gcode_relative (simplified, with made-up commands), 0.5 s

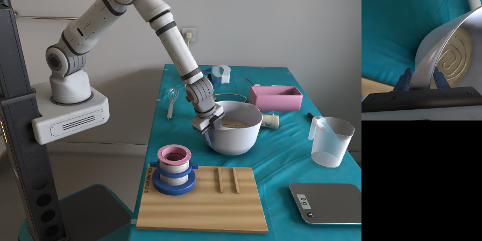R 365 -490 75, 37 -1 -93, 93 -3 37, 49. Base. Camera -373 -1160 701, 57 66 -49, 76 -65 2

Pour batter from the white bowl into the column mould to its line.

G91 G1 X0.3 Y-0.3 Z-0.5 A0.0 B0.0 C0.1 S0.5
